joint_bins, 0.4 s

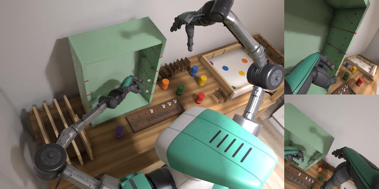R joints 156 37 -91 77 -77 103 -138, 467 -169 557, 0 0 -100, 100 0 0, 96, tips 15 -12 123, 21 106 124, 4 106 125, -13 107 122, -28 104 102. L joints 120 45 -113 111 127 -5 33, 513 -63 253, -18 -84 -52, -93 32 -19, 10, tips 15 -29 125, 15 -65 126, 6 -44 74, -10 -40 66, -21 -39 59. Torso joints 193. Base. Camera -32 327 1126, 47 -34 -81, -46 -88 10

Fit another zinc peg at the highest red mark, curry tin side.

128 128 128 128 128 128 128 255 128 128 128 128 128 128 128 128 128 128 128 128 128 128 128 105 129 155 122 116 84 83 28 128 128 128 128 128 128 128 128 128 128 128 128 128 128 128 128 128 128 128
